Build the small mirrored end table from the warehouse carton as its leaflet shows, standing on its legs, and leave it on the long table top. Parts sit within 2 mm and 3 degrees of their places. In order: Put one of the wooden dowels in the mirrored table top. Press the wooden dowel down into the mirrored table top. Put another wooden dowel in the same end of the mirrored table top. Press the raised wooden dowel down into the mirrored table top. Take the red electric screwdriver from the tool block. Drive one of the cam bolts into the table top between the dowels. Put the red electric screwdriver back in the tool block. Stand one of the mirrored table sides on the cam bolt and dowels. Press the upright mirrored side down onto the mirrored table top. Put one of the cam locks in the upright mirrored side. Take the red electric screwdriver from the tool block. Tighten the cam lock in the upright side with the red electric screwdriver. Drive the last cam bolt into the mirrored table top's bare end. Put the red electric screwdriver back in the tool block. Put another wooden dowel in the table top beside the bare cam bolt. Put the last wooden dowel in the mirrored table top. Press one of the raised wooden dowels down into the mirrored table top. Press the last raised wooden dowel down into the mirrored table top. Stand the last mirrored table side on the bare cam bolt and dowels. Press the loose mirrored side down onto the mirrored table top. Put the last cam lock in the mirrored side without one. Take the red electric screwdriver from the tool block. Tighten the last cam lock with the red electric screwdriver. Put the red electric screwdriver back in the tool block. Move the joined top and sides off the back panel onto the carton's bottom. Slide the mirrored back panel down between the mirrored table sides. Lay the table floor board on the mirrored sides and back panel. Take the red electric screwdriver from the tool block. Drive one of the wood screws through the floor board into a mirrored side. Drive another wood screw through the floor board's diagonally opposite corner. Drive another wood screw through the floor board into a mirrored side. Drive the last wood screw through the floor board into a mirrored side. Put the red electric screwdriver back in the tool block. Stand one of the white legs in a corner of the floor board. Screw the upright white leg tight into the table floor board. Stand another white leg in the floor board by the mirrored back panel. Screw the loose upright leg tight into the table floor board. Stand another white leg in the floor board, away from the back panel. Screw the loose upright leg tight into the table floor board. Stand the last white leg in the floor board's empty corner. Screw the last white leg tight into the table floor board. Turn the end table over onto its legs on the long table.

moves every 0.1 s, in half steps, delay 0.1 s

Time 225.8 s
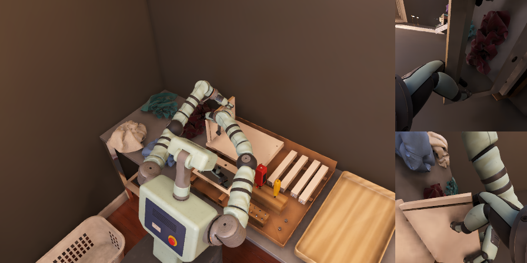C543 R491787574512584553418478552024t513520604i518558605m503557605e527761470 L515788603541582540426505567020t513479604i517446606m504445606e441772545

Rt500503500i500496500m500495500 Lt500494499i500501499m500501499
Rt500503500i500501500m500495500 Lt500493499m500500499
Rt500503500m500495500 Lt500498499i500505499m500502499
Rt500499500i499500500m500499500 Lt502478491i499520493m500511496
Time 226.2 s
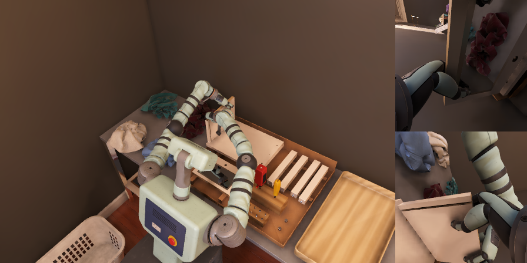C543 R491787574512584553418478552016t513523604i518553605m503551605e527761470 L515788603541582540426505567014t513474605i517448606m504448605e441772545

Rt502521493i499485495m501493497 Lt506462477i498532483m501518492
Rt505538479i499472487m501486492 Lt508454465i499537475m501520489
Rt508546467i499468480m501481488
Ri499470481
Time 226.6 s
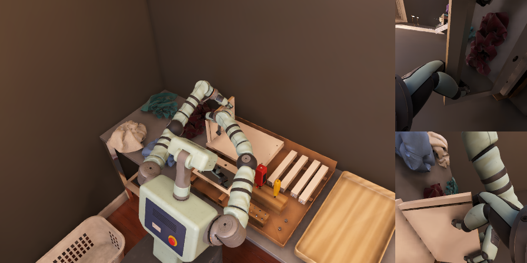C543 R491787574512584553418478552011t513527603i517550604m504550605e527761470 L515788603541582540426505567009t514472604i517451606m507450605e441771545

Ri499469481m501480489 Lm500519489
hold
Ri499469480m501480488
hold
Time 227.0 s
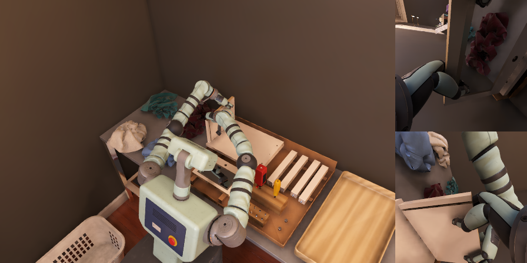C543 R491787574512584553418479552009t513528603i517549604m503550605e527761470 L515788603541582540426505567009t513472604i517451606m503450605e441772545

hold
hold
hold
L497494492
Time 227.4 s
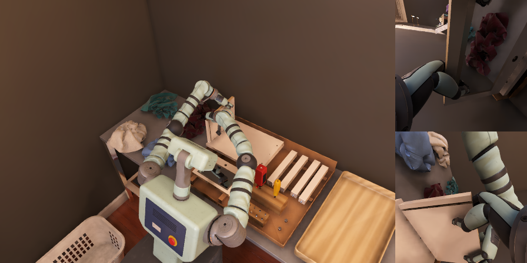C543 R491787574512584553418479553009t513528603i517549604m504550605e527761470 L515788603541582540426505567009t513472604i517451606m503450605e441772545

hold
hold
hold
hold
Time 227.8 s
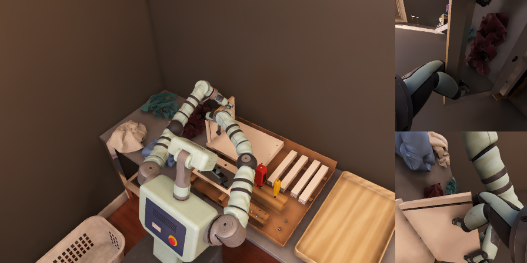C543 R491787574512584553418479553009t513528603i517549604m504550605e527761470 L515788603541582540426505567009t513472604i517451606m503450605e441772545

hold
hold
hold
hold
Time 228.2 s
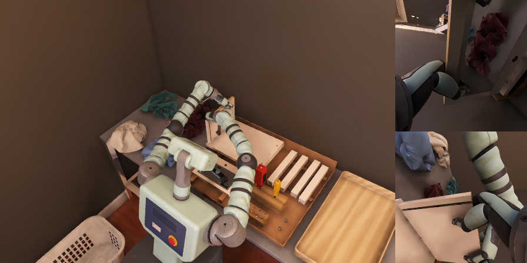C543 R491787574512584553418479553009t513528603i517549604m504550605e527761470 L515788603541582540426505567009t513472604i517451606m503450605e441772545

hold
R498498495 L497496492
L497498492
R498502495 L497502492
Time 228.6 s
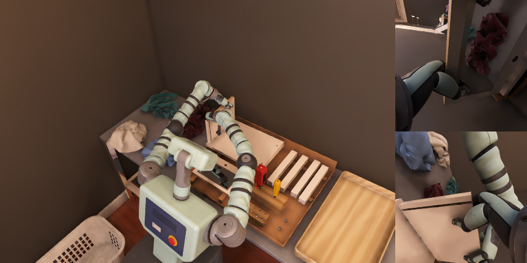C543 R491787574512584553418479553009t513528603i517549604m504550605e527761470 L515788603541582540426505567009t513472604i517451606m503450605e441772545

R498504495 L497504492
R498508495 L499506493
R497510496 L498510495
R499510497 L498512495
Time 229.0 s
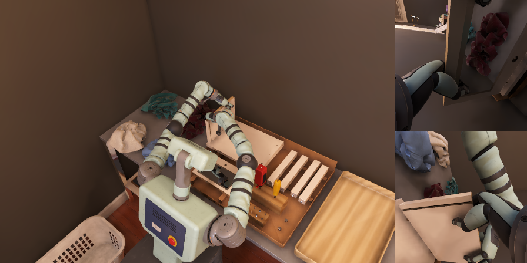C543 R491787574512584554418478553009t513528603i517549604m504550605e527761470 L515788602542582540426505567009t512472604i517451606m503451605e441772546

R499512497 L498512495
R499514497 L498514495
R499514497 L500516496
R499516497 L499516497
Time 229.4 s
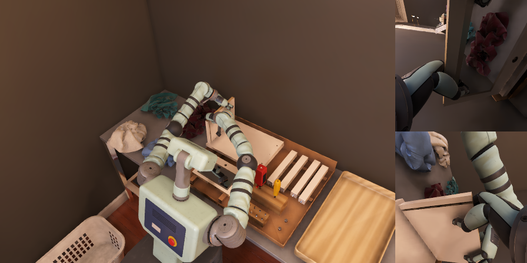C543 R491788574512583554418478553009t512528603i517550604m504550605e527762470 L515789602542581540426505567009t511472604i517451605m503451605e440774546

R498518499 L497518496
R498520499t509543467m501481489 L499520497
R498520499 L499522497
R498522499 L499522497
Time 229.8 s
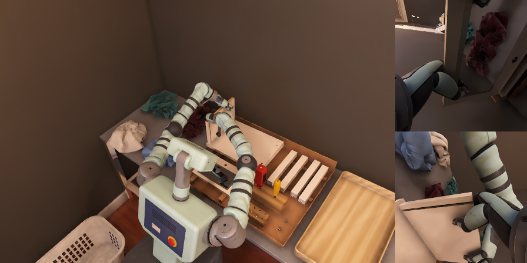C543 R491789574512583554418478553009t512528603i517550604m503550605e527763470 L515790602542581540426505567009t510473604i517451605m503451605e440774546

R500522500 L499524497
R500524500 L499524497
R500526500 L501526498
R500526500 L501528498
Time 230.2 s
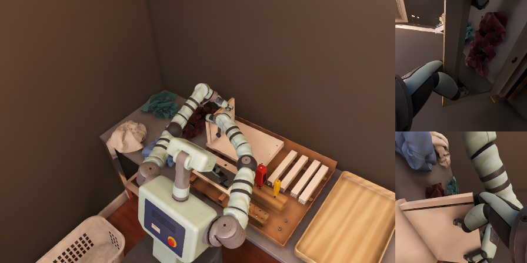C543 R491790574512583554418478553009t510528603i517550604m501550605e527763470 L514791602542581541425505566009t509473603i517452605m503451605e440776546

R500528500 L500528500
R499530502 L500530500
R501530503 L500532500
R501530503 L502532501
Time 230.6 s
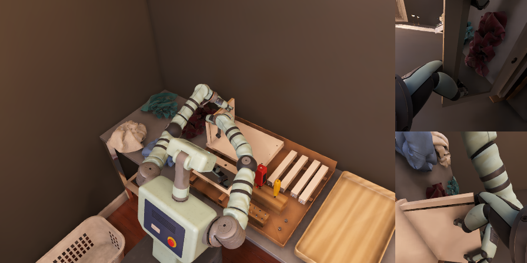C543 R491791573512583554418478553009t510529602i517550604m501550605e527764470 L514792602542581541425505566009t508473603i517452605m503451604e439776546

R501530503 L502532501
R501530503
hold
hold
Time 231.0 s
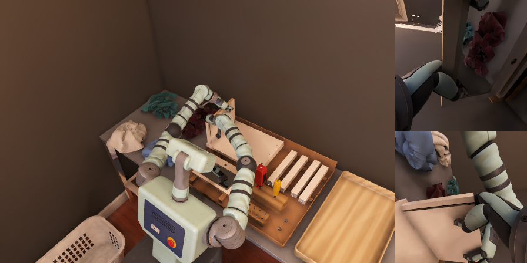C543 R491791573512584553419478554009t509529602i517550604m501551605e527764470 L514793601542581541425506566009t506474603i517453605m503452604e439777546

hold
hold
hold
R501530503 L503530504
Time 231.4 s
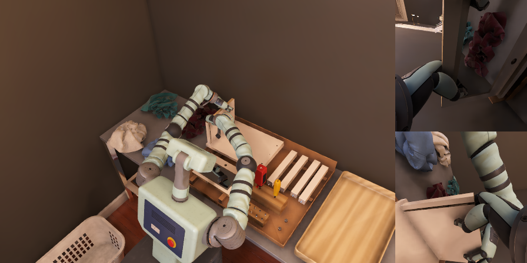C543 R491791573512584553419478554009t509529602i517550604m501551605e527764471 L514793601542581541425506566009t507474603i517453605m503452604e439777546

hold
R501532503 L501532503
R501534503 L501536503
L503536504
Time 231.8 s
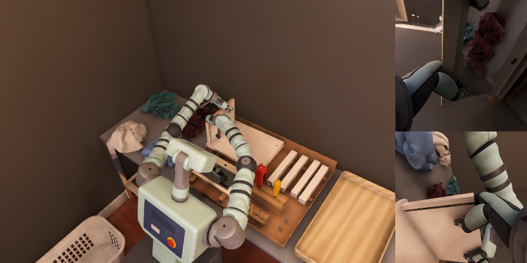C543 R491791573512584553419478554009t509529602i517550604m501551605e527764470 L514793601542581541425506566009t507474603i517453605m503452604e439777546

L503536504
hold
R502532505
hold
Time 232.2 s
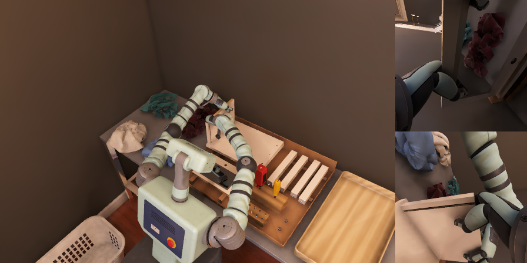C543 R491791573513584553419478554009t509529602i517550604m501551605e527765470 L514793601542581541425505566009t507474603i517453605m503452604e439777546

hold
hold
R503534508 L504536506
hold
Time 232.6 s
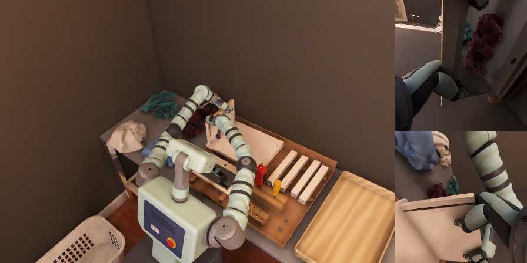C543 R491792573513584553419478554009t509529602i517550604m501551605e527765470 L514793601542581541425505566009t507474603i517453605m503452604e439778546

R503536508 L504538506
L504540506
R504536506
hold
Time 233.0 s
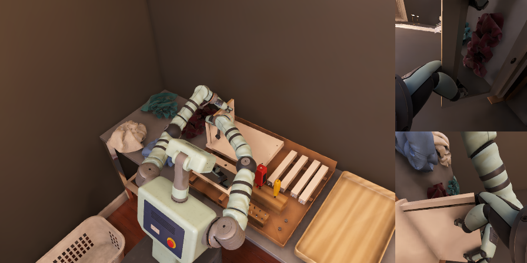C543 R491792573513584553419478554009t509529602i517550604m501551605e527765471 L514793601542581541425506566009t507474603i517453605m503452604e439778546

hold
hold
hold
hold
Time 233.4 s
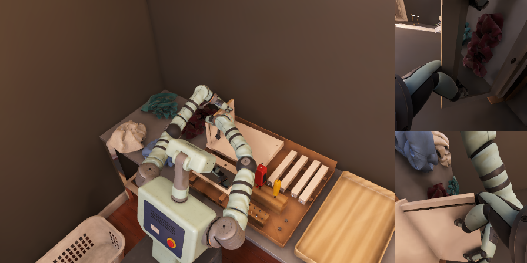C543 R491792573513584553419478554009t509529602i517550604m501551605e527765470 L514793601542581541425505566009t507474603i517453605m503452604e439778546

Rt511542470i500470481 L505538509t513453468i499532479m502515492
R505530509t505523490i500484493m502490496 L505532509t506473489i500517492m501508496
R505522509t501500500i500500501m500499500 L505524507t500501500i500501500m501500500
R503514508t500499500i500501500m500501500 L505516507i501499500m501499500
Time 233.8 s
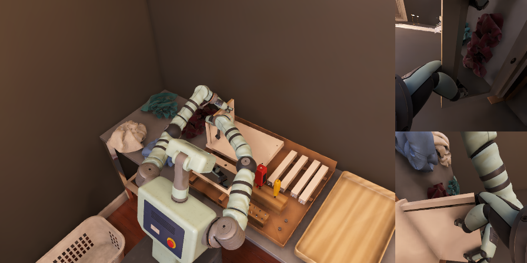C543 R491792573513584553419478554009t508529602i517550604m501551605e527765471 L514793601541581541425505566009t507474603i516453605m501452604e439778546

R504504506t500499500i500502500m500502500 L503508508t501501500i502498500m500498500
R503494504t501500499i500502499m500503499 L499502506t500500499i501498500m500498500
R501490498t501499500i500503500m500504500 L497498501t500502499i500497500m500497500
Rt502493501i500510500m500509500 Lt503506500i500490500m500491500
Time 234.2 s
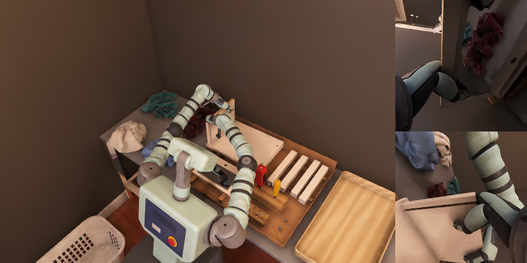C543 R491792574513584553418479553016t509524603i517553605m501553605e527764471 L515793602541582540425505566015t507478604i517450605m502450604e440777546

Rt503490501i501514500m501509500 L496500496t504508501i500488500m500488501
Rt503492502i501509501m502507500 Lt504506501m501490501
R500502496t502496501i501502501m502503500 Lt503502501i501495500
Rt501500501
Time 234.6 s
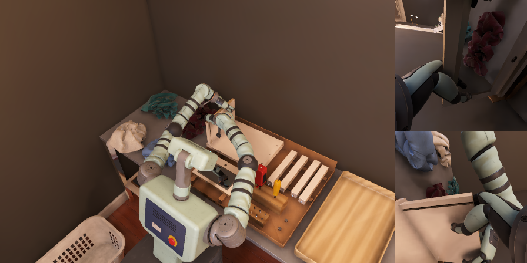C543 R491791574512584554418478552035t511516604i517565605m502562605e528764470 L515793602541582540426504567032t510484604i517439605m503439605e439776546

Ri500498500
hold
hold
Lt501500500
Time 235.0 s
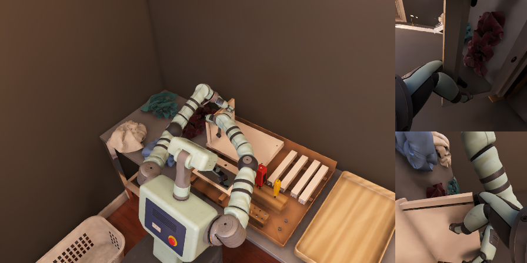C543 R491791574512584554418478552034t512516605i518563605m503563605e528764470 L515793602541582540426504567034t512484604i518438605m503438605e439776546

hold
R499506497
hold
R502504496
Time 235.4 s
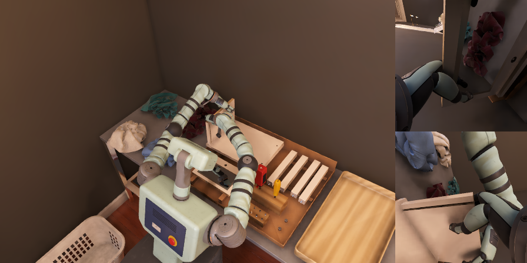C543 R491791574512584554418478552034t512516605i518563605m503563605e528764470 L515793602541582540426504567034t513484604i518438605m503438605e439776546

hold
R500500496
hold
R499496493
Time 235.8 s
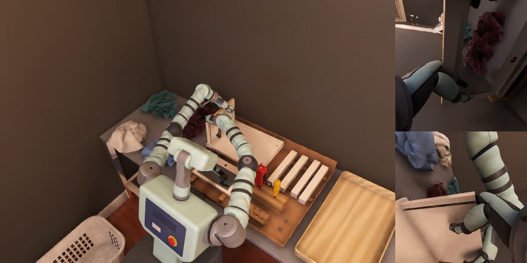C543 R491792574512584554418478552034t512516605i518563605m503563605e528764470 L515793602541582540426504567034t513484604i518438605m503438605e439776546

R499490488
R499488488
Le516506495
Le522512491
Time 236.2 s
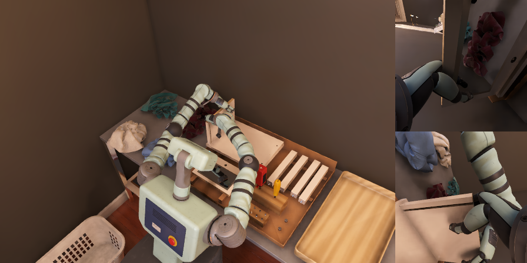C543 R491790573512583554418478552034t512516605i518563605m503563605e529763470 L515793602541582540426504567034t513484604i518438605m503438605e439776546

Le525512490
Le525510490
Le525508490
R498488490 L496498494
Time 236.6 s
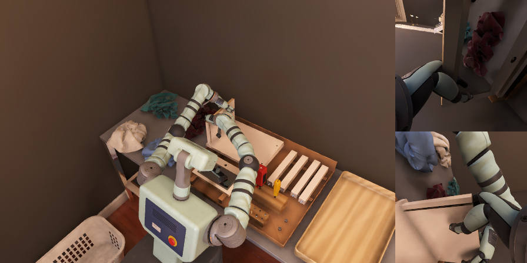C543 R491790573512584554418478552034t512516605i518563605m503563605e529763470 L515793602541582540426505567034t513484604i518438605m503437605e443779545

R495468478e513476491 L494492490
R495452464500502500500e525460481 L487480485
R497442452499502502500e530454475 L479464479e496512500
R506444438496506503500 L477450471e493510501
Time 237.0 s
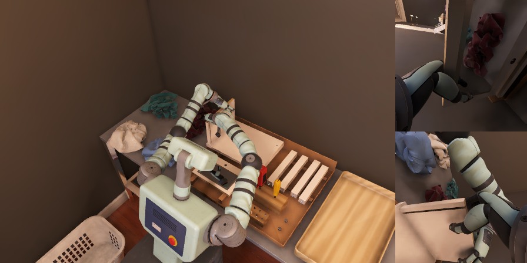C543 R490785569512584554418478553034t512516605i518563605m503563605e532757467 L514791601541582540426504567034t513484604i518438605m503437605e443782545

R521456426492514507500 L475442461500498500500e487508505
R537472416488520510500 L479438447500492500500e482514505
R547482410486524511500 L488440434498482499500
R552488405483526512500 L498450419496474500500
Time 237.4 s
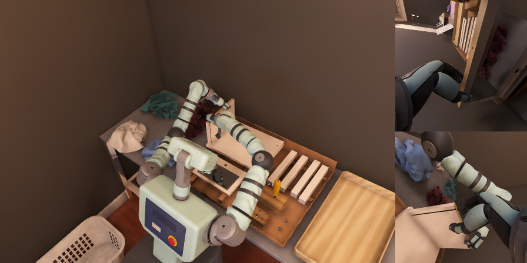C543 R496775552514587547426477563034t512516605i518563605m503563605e546740452 L508778592539582543422504563034t513484604i518438605m503437605e438787546

R553490406480526513500 L508464403496466500500
R555490407480526513500 L512476394496462500500
R554490404483528512500 L514488391496462500500
R554490404483528512500e531472419 L514496391496460500500e503506499
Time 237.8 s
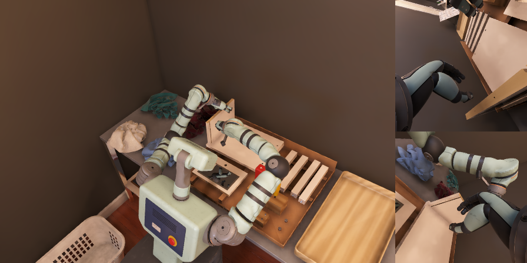C543 R506774534513593535440479577034t512516605i518563605m503563605e553733439 L509772574528582549410505543034t513484604i518438605m503437605e435791546

R553490406481526511500e527478419 L514504391496460500500e512496499
R555490407481526511500e525488419 L514510391496460500500e516482499
R555490407483528512500e523494418 L515516394496460500500e521468497
R553490406483528512500e521500417 L515520394496460500500e529456495
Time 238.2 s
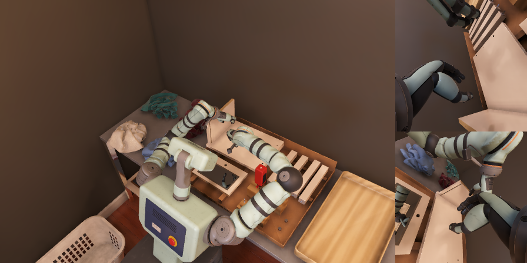C543 R518772513511597522459484590034t512516605i518563605m503563605e560728419 L511773551512583554401506513034t513484604i518438605m503437605e436789546

R553490406481528511500e519506418 L514522395496462500500
R555490407481526511500e514512418 L513528397494462499500
R554490409483524512500e512518417 L512530399494462499500
R552490408487520509500e515532416 L511534401496462500500
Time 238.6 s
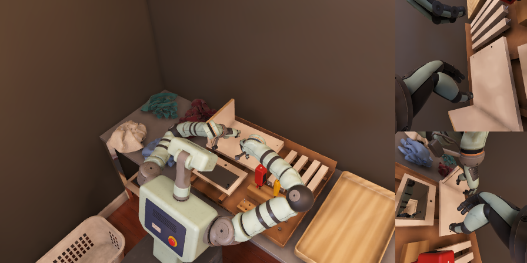C543 R531771490504600507482494598034t512516605i518563605m503563605e565730394 L515780526494585553402506479034t513484604i518438605m503437605e447770543

R552488405490514506500e515544416 L510538402496462500500
R552490403492510503500 L511542405494462499500
R553490406 L510546409494462499500e570434426
R552488408 L508552412496464500500
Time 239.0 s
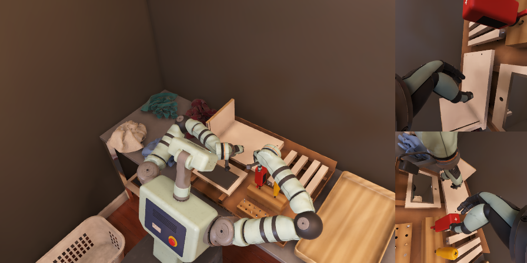C543 R543769469500600502492498600034t512516605i518563605m503563605e566740374 L517790505479586547412505452034t513484604i518438605m503437605e461749529

R551488407 L508558417496466500500
R550490409 L507560423496470498500
R548490412 L508560430496472498500e559510426
R540490428 L505552445496478498500
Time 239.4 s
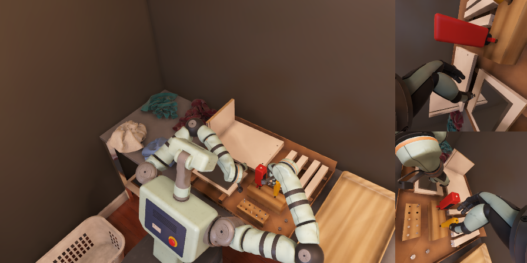C543 R553768452500600502492498600034t512516605i518563605m503563605e563750360 L519801489469586540425504433034t513484604i518438605m503437605e472743513

R528492449 L501538462498486499500
R514494471 L498522481498492499500e517520484
R504494488 L497506492e509520500
R498496499 Le503512504
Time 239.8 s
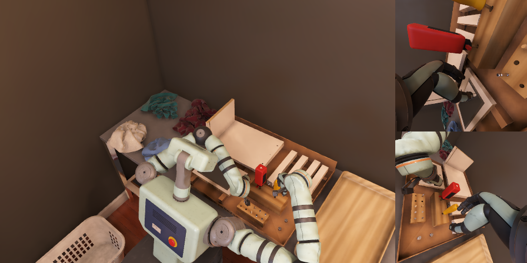C543 R560767440500600501492499600034t512516605i518563605m503563605e560757352 L520811480464587535435504424034t513484604i518438605m503437605e479747503

hold
hold
hold
hold
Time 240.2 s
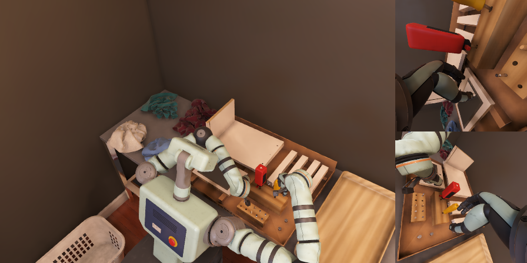C543 R560767439500600501492499600034t512516605i518563605m503563605e560757352 L520811479465587535435504424034t513484604i518438605m503437605e480747504

hold
hold
hold
L497496501
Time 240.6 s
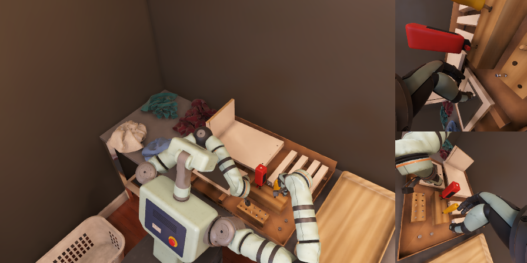C543 R560767439500600501492499600034t512516605i518563605m503563605e560757352 L520811479465587535435504424034t513484604i518438605m503437605e480747504

R496494500 L498498504
R494492504 L497498505
R494492504
hold
hold
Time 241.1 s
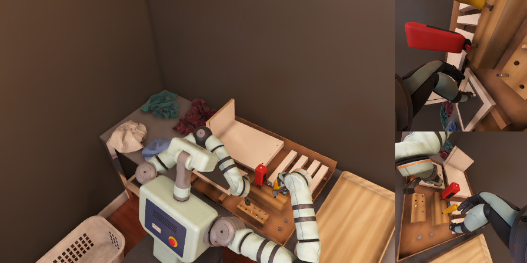C543 R560766440500600500492500600034t512516605i518563605m503563605e560756353 L520811480465587535435504424034t513484604i518438605m503437605e479748504

hold
Lt500501500i500498500m500501500
Lt500507501i499491501m500509495
Lt500516501i497482501m501521481
Lt500522499i496478499m501524465
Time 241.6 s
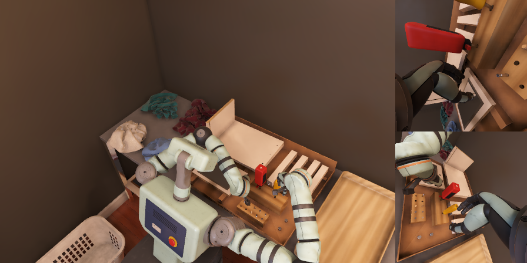C543 R560766440500600501492499600034t512516605i518563605m503563605e560756353 L520811480465587535435504424040t513491605i517428607m504448599e479748504

Lt500520498i496483497m501516467
Li498491498m500504479
Li498497499m501501492
Lm500500495
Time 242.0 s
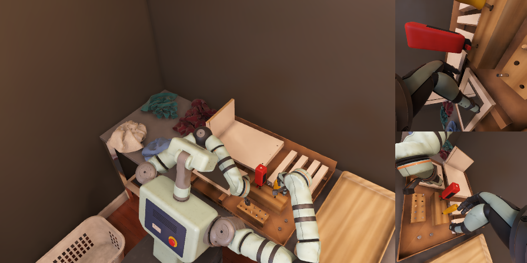C543 R560766440500600501492499600034t512516605i518563605m503563605e560756353 L520811480465587535435504424060t513510603i513412604m505463566e479748504

hold
B499497500
B497487500
B494475500
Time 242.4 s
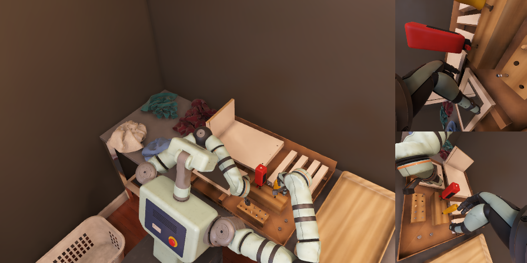C543 R560766440500600500492500600034t512516605i518563605m503563605e561756352 L521811480465587534435503424061t513510603i513411604m505463563e480748504

B490464500
B488454500
B486446500
B485442500
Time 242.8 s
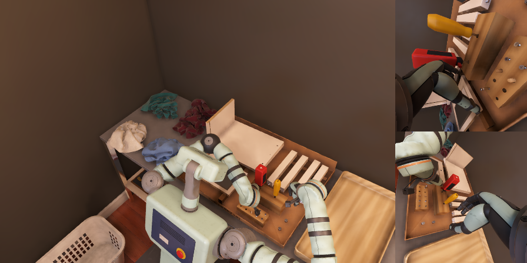C543 R571766424500600501492499600034t512516605i518563605m503563605e569757339 L531811465465587535435504424061t513510603i513411604m505463562e489747491

B484440500
B484440499
B485443499
B487449500
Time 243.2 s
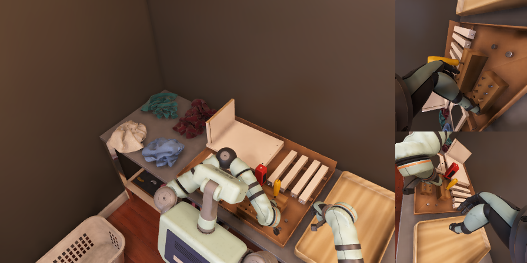C543 R587766402500600501492499600034t512516605i518563605m503563605e585756317 L547811442465587535435504424061t513510603i513411604m505463562e504748469

B489457500
B491468500
B494480500
B498492500
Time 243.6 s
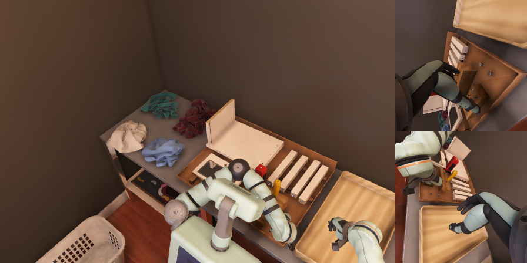C543 R598766386500600501492499600034t512516605i518563605m503563605e597756300 L558811427465587535435504424061t513510603i513411604m505463562e516748452

hold
hold
hold
hold
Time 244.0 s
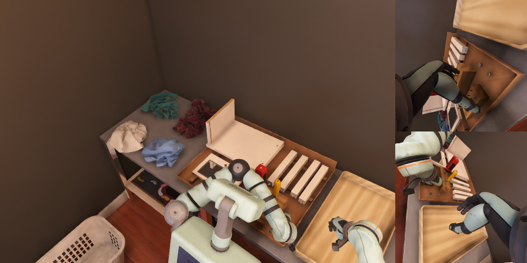C543 R597766387500600500492500600034t512516605i518563605m503563605e598756300 L557811428465587534435503424061t513510603i513411604m505463562e517748451

hold
hold
hold
hold
